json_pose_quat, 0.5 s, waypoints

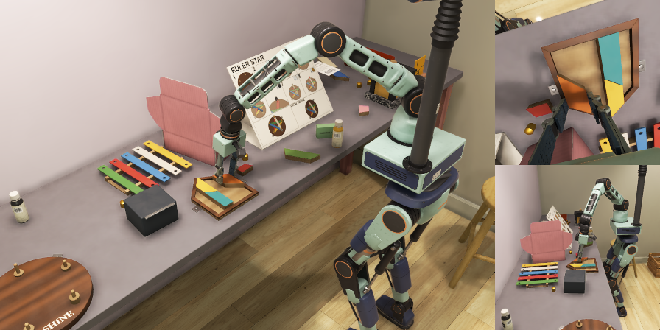R 427 480 46, 17 0 -99, 1 100 0, 46. Base. Camera -663 1407 1124, 59 -55 -59, -70 -72 -2
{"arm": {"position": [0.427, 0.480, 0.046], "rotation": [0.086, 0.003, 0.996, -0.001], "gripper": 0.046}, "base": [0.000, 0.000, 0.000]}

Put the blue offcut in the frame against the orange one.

{"arm": {"position": [0.428, 0.480, 0.045], "gripper": 0.061}}
